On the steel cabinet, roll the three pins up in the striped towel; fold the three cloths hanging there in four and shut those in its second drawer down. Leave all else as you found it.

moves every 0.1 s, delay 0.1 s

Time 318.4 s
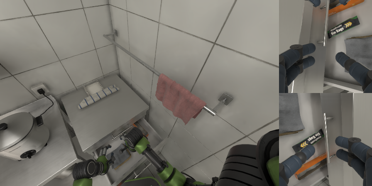C548 R475702319452576543453436560032t500475646i512524646m488524646e556660248 L453702303510564576547564439032t500525646i512476647m488476647e452646186 E492548

R500471499e500472500 L500471499e500472500
R500472499e500472500 L500472499e500472500
R500472499e500472500 L500472499e500472500
R500473500e500472500 L501473500e500472500
R500475500e501472499 L501475500e500472500
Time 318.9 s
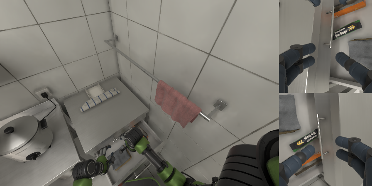C548 R474702319452576543453436560032t500475646i512524646m488524646e556661248 L453702302510564576547564439032t500525646i512476647m488476647e452647186 E492548

R501479500e501473499 L501479500e500473501
R501486499e501480499 L500485499e500480500
R501492499
hold
hold
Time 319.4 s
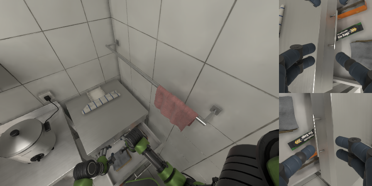C548 R475704319452576543453436560032t500475646i512524646m488524646e556661248 L453704302510564576547564439032t500525646i512476647m488476647e452647186 E492548

hold
hold
R505502500501501499500t500495500i500506500m500506500 L506499503502503499500t500506500i500494500m500494500
R510505499502503497500t500491500i500509500m500509500 L513499508504506497500t500509500i500491500m500491500
R518510499503506494500 L522499513507510494500
R524513499504509491500 L529498517509514492500
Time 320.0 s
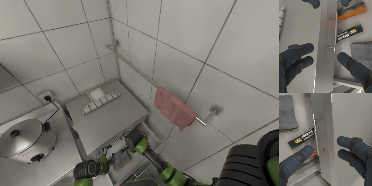C548 R477705319455577546452436561046t500468646i512531647m488531647e557661247 L456704305516561577546565439046t500532646i512469647m488469647e451648187 E492548

R529515499505510489500 L533496519511516491500
R532515499506511489500 L535495520513516490500
R533513499507511489500 L536493519513516490500
R534512498508511489500 L535492518514516490500
R535510498509510488500 L534490518515516490500
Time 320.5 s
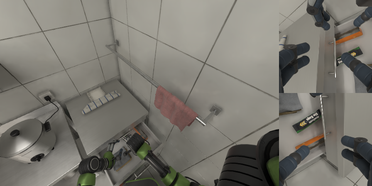C548 R488710319472578556452438562050t500466646i512533647m488533647e562660243 L469702312537547580542569441049t500534646i512467647m488467647e448651193 E492548

R536508498510510488500 L533489517515515490500
R536506499510510489500 L532487517515514490500
R536505499511510489500 L532485516516513490500
R537503499512510489500 L531484515517513490500
R537501499512510489500 L529483515517512490500
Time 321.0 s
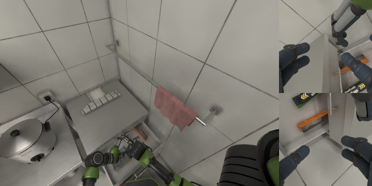C548 R503713320492572569451437561050t500466646i512533647m488533647e568659240 L482696319558523578540575448049t500534646i512467647m488467647e445655201 E492548

R537498498513509490500 L527482514517511490500
R537496499514509490500 L526481514518510490500
R537493499515508490500 L525481514519509489500
R537491499516508490500 L524480514519508489500
R537489498517508490500 L522480515519507490500
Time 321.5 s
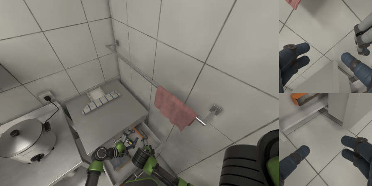C548 R520712320513556582449433554050t500466646i512533647m488533647e575657236 L494688325571492570545581463049t500534646i512467647m488467647e443657209 E492548

R536486498519507491500 L520479515520506490500
R535483497520506491500 L519479515520505490500
R535481497521505492500 L518479515520503490500
R533479496521504493500 L516480515520502491500
R531477496522504493500 L515481516520500491500
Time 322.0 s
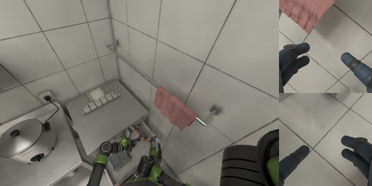C548 R533706319524533591445427541050t500466646i512533647m488533647e583654233 L501680331573467560554582480049t500534646i512467647m488467647e443660219 E492548

R529474495522502494500 L513482517520499492500
R527473495523501495500 L513484517519498493500
R525472494523500496500 L512485518518496493500
R522471493523499496500 L511486518517495494500
R520470491523498497500 L511488518516494495500
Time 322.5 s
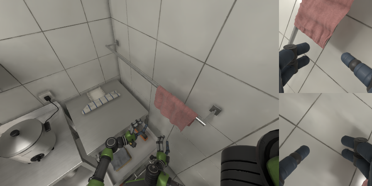C548 R544695318528502596441422519050t500466646i512533647m488533647e592651231 L507672338567444550563578503049t500534646i512467647m488467647e443661231 E492548

R518470490523496497500 L511489518515493496500
R516470490523495498500 L511491518514493497500
R514470489523494499500 L511492519513492497500
R513470488522493500500 L511494519512491498500
R511470487522492501500 L512496519511490499500
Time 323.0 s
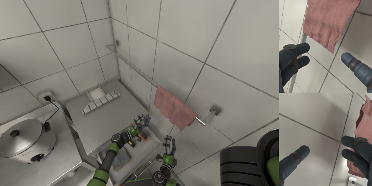C548 R552681314521469593438422488050t500466646i512533647m488533647e601646232 L511668346558431543565571527049t500534646i512467647m488467647e446661241 E492548

R510471486521491501500 L512497520510490500500
R508472485520490502500 L513498519509490501500
R506476486517490502500 L511500517508491502500
R504481488514492502500 L509501513506493502500
R502488492509495501500 L506500508
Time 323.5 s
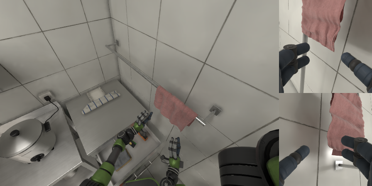C548 R555671309512448585443427463050t500466646i512533647m488533647e608641233 L516668353554426541560567542049t500534646i512467647m488467647e449659250 E492548

hold
L500499500500499500500
hold
L499499498
hold
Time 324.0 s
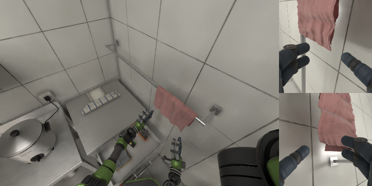C548 R555668308509443582445429457050t500466646i512533647m488533647e609641233 L517668355553426541559567545049t500534646i512467647m488467647e450659251 E492548

hold
hold
R499499499
L498499498
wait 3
R499499499 L499499499
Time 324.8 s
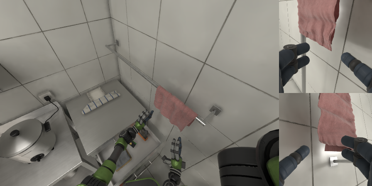C548 R555668308509443582445429457050t500466646i512533647m488533647e609641233 L517668354553426541559567545049t500534646i512467647m488467647e450659251 E492548

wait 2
R499497501 L501497500t500497500i500502500m500502500
R500495504 L503494502t500494499i500505499m500504499
R501491510 L506489504t500498500i500502500m500502500
R502488514 L509485506t500501500i500499500m500500501
R502486518 L511482507i500498500m500499500
R502485519 L512481508i500499500m500499500
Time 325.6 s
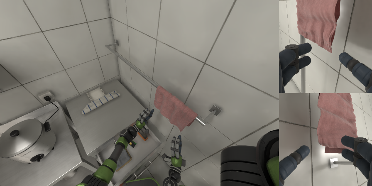C548 R556665312510443582445429457050t500466646i512533647m488533647e602640217 L519664357553426541559567545046t500532645i512469647m488469647e451659252 E492548

R502485519 L511481509
R502486518 L511482509
R502488516 L511484508
R501489514 L510485507
R501491511 L507488505
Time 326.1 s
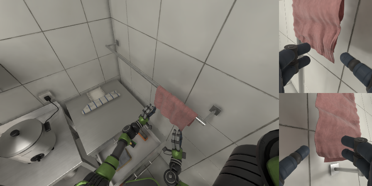C548 R557660319510443582445429457050t500466646i512533647m488533647e587641204 L524657360553426541559567545047t500532645i512468646m488468647e452658254 E492548

R501493508 L505491503
hold
L501497500
hold
R499499499t500505500i500496500m500496500 Lt500496500i500504500m500504500
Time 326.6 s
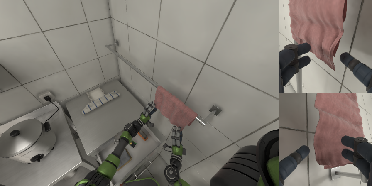C548 R557658322509443582445429457050t500466646i512533647m488533647e583642202 L526655361553426541559567545047t500532645i512468646m488468647e453658255 E492548

Ri500495500m500495500 Lt500495500i500505500m500505500
Rt500506500i500495500m500495500
Rt500506500i500495500m500495500 Lt500495500i500505500m500505500
Rt500506500i500495500m500495500 Lt500495500i500505500m500505500
Rt500506500i500495500m500495500 Lt500495500i500505500m500505500
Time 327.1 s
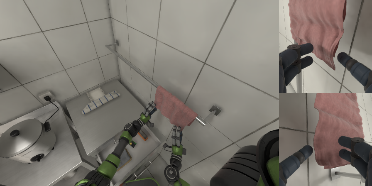C548 R557658322509443582445429457037t500473646i512527647m488527647e583642202 L526655362553426541559567545035t500526645i512474646m488474646e453658255 E492548

Rt500506500i500495500m500495500 Lt500495500i500505500m500505500
Rt500506500i500495500m500495500 Lt500495500i500505500m500505500
Rt500506500i500495500m500495500 Lt500495500i500505500m500505500
Rt500506500i500495500m500495500 Lt500495500i500505500m500505500
Rt500506500i500495500m500495500 Lt500495500i500505500m500505500
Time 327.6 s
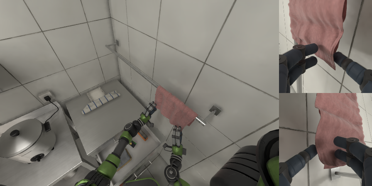C548 R557658322509443582445429457021t500482646i512520647m488520647e583642202 L526655362553426541559567545020t500519645i512481646m488481646e453658255 E492548

Rt500506500i500495500m500495500 Lt500495500i500505500m500505500
Rt500506500i500495500m500495500 Lt500495500i500505500m500505500
Rt500506500i500495500m500495500 Lt500495500i500505500m500505500
Rt500506500i500495500m500495500 Lt500495500i500505500m500505500
Rt500506500i500495500m500495500 Lt500495500i500505500m500505500
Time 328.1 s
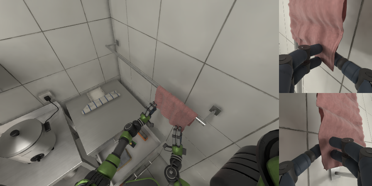C548 R557658322509443582445429457004t500491646i512512647m488512647e583642202 L526655362553426541559567545005t500511645i512489647m488489647e453658255 E492548

Rt500506500i500495500m500495500 Lt500495500i500505500m500505500
Rt500506500i500495500m500495500 Lt500495500i500505500m500505500
Ri500494500m500494500 Lt500495500i500505500m500505500
Rt500503498i500493499m500493499 Lt500495500i500505500m500505500
Rt500502498i500492499m500493499 Li500506499m500506499
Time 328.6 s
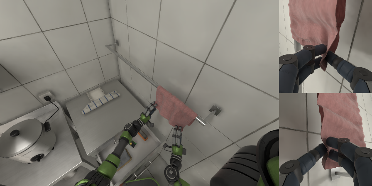C548 R557658322509443582445429457000t500495647i512508648m488508648e583642202 L526655362553426541559567545000t500506647i512494648m488494648e453658255 E492548

Ri500492499m500492499 Lt500494497i500505498m500505498
Rt500511496i500493497m500494497 Lt500487493i500510495m500510495
Rt500518492i500490494m500490495 Lt500481490i500515493m500515493
Rt500522489i500486492m500487493 Lt500481490i500516493m500515493
Rm500486493
